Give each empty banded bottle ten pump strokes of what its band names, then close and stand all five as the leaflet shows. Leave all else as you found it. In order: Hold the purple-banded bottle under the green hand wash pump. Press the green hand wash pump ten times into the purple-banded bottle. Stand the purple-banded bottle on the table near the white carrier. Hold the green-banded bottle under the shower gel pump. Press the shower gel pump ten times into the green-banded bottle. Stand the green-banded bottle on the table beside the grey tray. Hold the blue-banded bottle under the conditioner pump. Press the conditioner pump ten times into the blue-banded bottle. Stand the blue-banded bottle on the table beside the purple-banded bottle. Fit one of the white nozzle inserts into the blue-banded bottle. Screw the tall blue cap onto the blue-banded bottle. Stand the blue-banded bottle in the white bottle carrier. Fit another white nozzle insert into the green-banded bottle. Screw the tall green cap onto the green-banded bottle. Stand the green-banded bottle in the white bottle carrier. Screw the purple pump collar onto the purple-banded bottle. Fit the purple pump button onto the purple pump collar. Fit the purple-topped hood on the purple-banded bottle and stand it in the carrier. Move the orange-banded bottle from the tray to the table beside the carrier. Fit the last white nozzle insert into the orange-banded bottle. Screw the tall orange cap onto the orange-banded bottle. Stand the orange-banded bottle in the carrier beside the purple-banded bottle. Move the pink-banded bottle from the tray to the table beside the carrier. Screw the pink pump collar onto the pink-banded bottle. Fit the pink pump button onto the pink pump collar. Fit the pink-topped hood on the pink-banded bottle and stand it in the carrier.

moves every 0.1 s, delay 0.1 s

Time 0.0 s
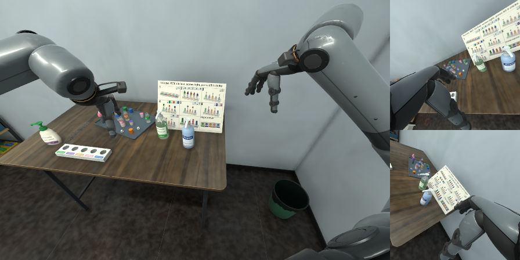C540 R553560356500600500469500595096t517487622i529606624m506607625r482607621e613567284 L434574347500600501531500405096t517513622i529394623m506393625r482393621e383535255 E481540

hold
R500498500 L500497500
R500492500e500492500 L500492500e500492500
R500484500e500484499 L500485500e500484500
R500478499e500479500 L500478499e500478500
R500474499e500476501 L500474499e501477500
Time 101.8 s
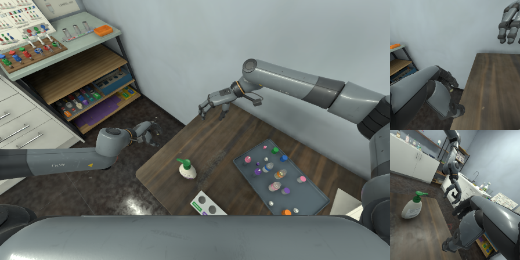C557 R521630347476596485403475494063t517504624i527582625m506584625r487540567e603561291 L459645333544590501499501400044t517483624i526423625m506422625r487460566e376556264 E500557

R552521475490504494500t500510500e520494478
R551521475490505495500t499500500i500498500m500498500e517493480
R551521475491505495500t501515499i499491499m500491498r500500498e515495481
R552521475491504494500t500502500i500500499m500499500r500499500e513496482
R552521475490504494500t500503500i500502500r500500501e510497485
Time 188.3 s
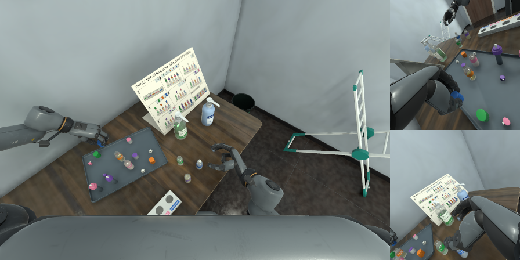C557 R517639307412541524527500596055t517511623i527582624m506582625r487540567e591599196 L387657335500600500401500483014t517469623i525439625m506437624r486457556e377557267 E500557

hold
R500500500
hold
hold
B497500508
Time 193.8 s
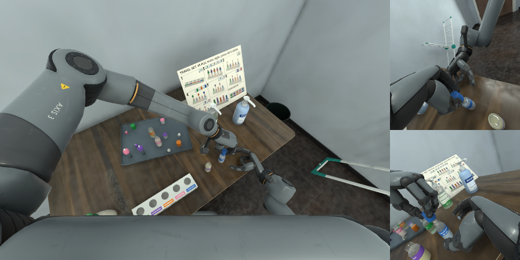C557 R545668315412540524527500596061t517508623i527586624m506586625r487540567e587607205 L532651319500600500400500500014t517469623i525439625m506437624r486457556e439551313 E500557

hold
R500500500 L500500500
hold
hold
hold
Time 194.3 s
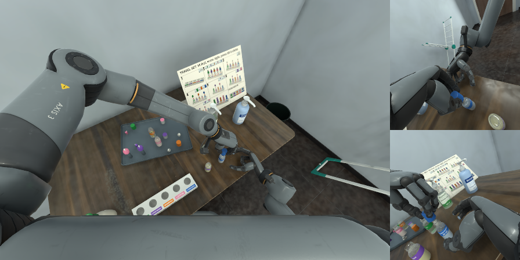C557 R545668315412540524527500596061t517508623i527586624m506586625r487540567e587607205 L532651319500600500400500500014t517469623i525439625m506437624r486457556e439551313 E500557

hold
R494502502t500503500i500498500m500499500 L500503500499501497500
R487505504t500507500i499494500m500495500 L500507501499501494500
R481507506 L498509502499499495500
R478508507i499495500m500495500 L498510501
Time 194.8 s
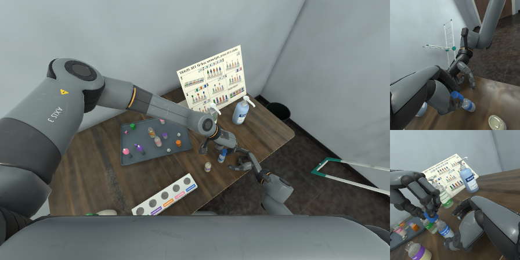C557 R542669316412540524527500596057t517511623i527584624m506585625r487540567e585608206 L532652319504600499400504501014t517469623i525439625m506437624r486457556e435556312 E500557

R482507505t500502500i500498500m500498500 L500510499500500500500
R488504504t500513499i499493500m500494499r500500498 L501509499
Rt500503500i500498500m500498500r500500499
Rt501514498i499492499m500492498r500500498 L499507499
R500501501t500494500i500502500m500501500r500500501
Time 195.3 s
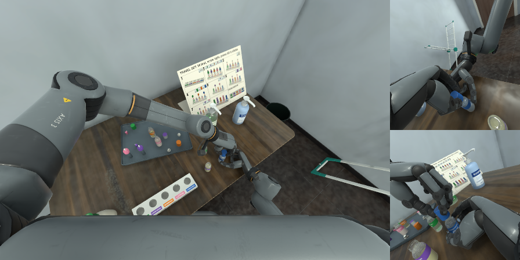C557 R534672319412540524527500596038t517522623i526576625m506577624r487540566e581612210 L533655320506600499400506501014t517469623i525440624m506437624r486457556e434561311 E500557

Rt499501501i500496501m500496501
R500500501t499495501i500497500m500497501
Rt500498501i500495500
Ri499494500m500495500
Rm500495500
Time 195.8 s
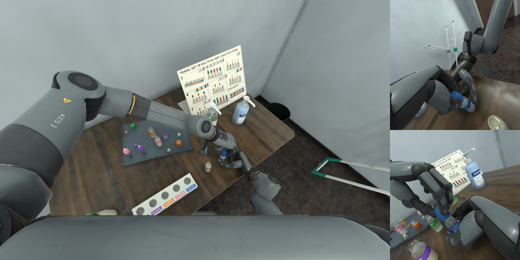C557 R534672319412540524527500596035t517520624i526571625m506572625r487540566e581612210 L533655320506600499400506501014t517469623i525440624m506437624r486457556e434561311 E500557

Ri499495500m500495500
Ri500499500m500495500
Rt500503500i500498500m500499500
Rt500511498i500494498m500496498r500500499
Rt502523494i499488496m500491496r500500497
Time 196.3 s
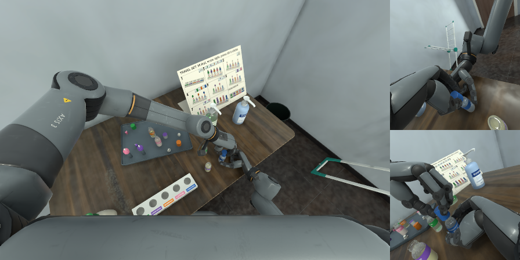C557 R534672319412540524527500596031t517519624i525567625m506567625r487540566e581612210 L533655320506600499400506501014t517469623i525440624m506437624r486457556e434561311 E500557

Rt503532489i499483494m500485494
Rt504533487i498481493m500483493r500500497
Rr500500497
Rt504533487i498480493m500483493r500500497
Ri498479493r500500497
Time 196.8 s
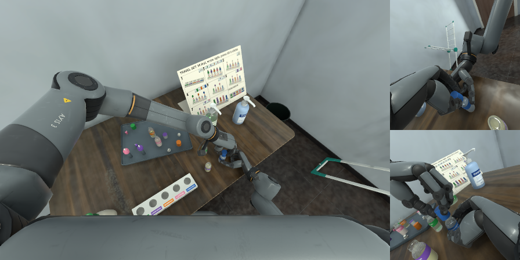C557 R534672319412540524527500596022t517527623i525565624m506565624r487540562e581612209 L533655320507600499400507501014t516469623i525440624m506437624r486457556e434561311 E500557

Rt504534487m500482493r500500497
hold
Rt504535486i498478492m500481492r500501498 L498505500
L498501500
L498496500
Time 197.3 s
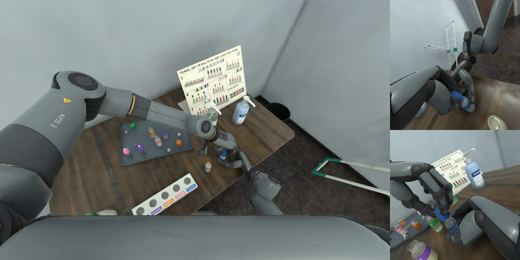C557 R534672319412540524527500596022t516526623i525564625m506564624r487541558e581612209 L533655319506600499400506501014t517469623i525440624m506437624r486457556e434561311 E500557

Rt505536486i498478492r500501499 L499492500
L500491500
L500494500
hold
hold
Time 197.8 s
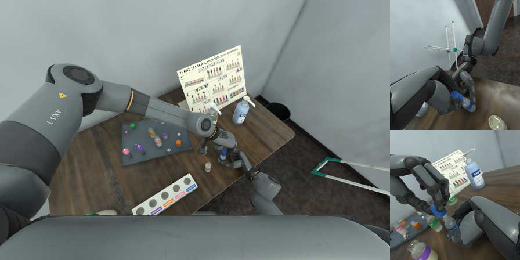C557 R534672319412540524527500596022t516526623i525564625m506564624r487542557e581611209 L532652319506600498400506501014t516469623i525440624m506437624r486457556e434557312 E500557

hold
hold
hold
hold
hold
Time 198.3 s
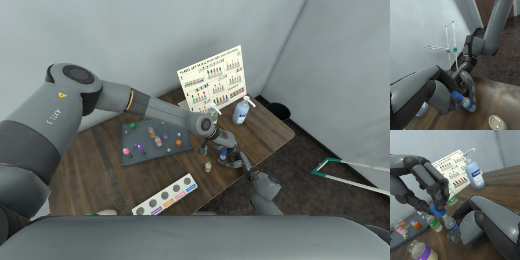C557 R534672319412540524527500596022t516525623i525564625m506564624r487542557e581611209 L532652319505600498400505501014t516469623i525440624m506437624r486457556e434557312 E500557

hold
hold
L503499499500500503500
L504499499501500505500
L504503500501500504500
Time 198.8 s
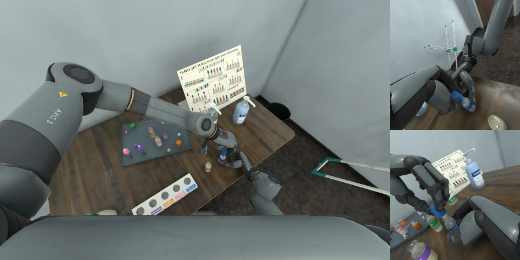C557 R534672319412541524527500596022t516525623i525563625m506564624r487542557e582612209 L533652319504600498400504501014t516469623i525440624m506437624r486457556e436555312 E500557

L502506500
L499508499500500501500
L498509500
L500508500
L500508500
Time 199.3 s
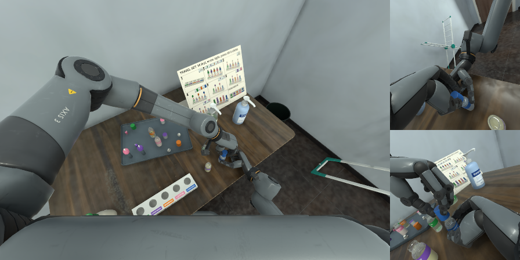C557 R534672319412541524527500596022t516525623i525564625m506564624r487542557e582611209 L533655319500600499400500500014t516469623i525440624m506437624r486457556e440555313 E500557

hold
Lt506467486m500516493
hold
hold
hold
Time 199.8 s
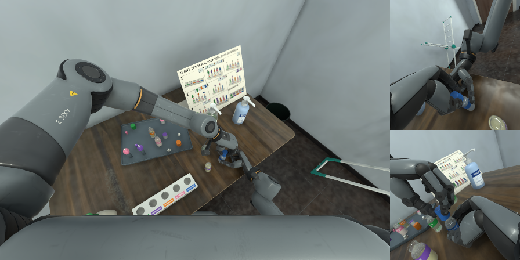C557 R535672319412540524527500596022t516526623i525564625m506564624r487542557e582612210 L534655320500600500400500500014t517469623i525440624m506438624r486457556e440556313 E500557

L499503499
L499498499
L500494500
L500491500
L500493500
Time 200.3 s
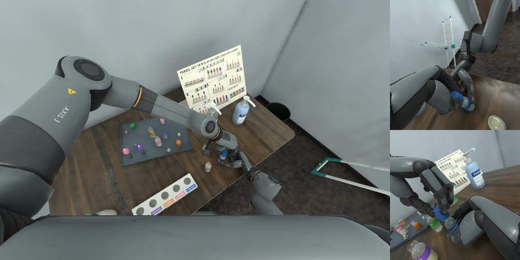C557 R534672319412540524526500596022t516526623i525564625m506564624r487542557e581611209 L533654319500600499400500501014t517469623i525440624m506438624r486457556e440553313 E500557

Lt504467485
hold
hold
hold
hold
